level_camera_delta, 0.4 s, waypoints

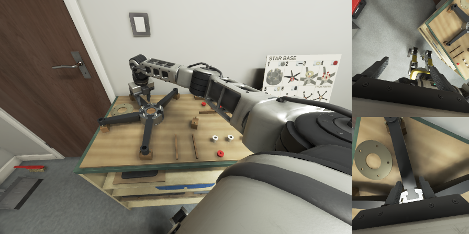R -176 374 532, -12 98 14, 78 0 62, 46. L -342 -35 -27, 0 100 0, 79 0 62, 110. Base. Head -38 43. Camera 450, 0 68 73, 100 0 0

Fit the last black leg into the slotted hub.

R585467514495534497494 L501500500 B500500500
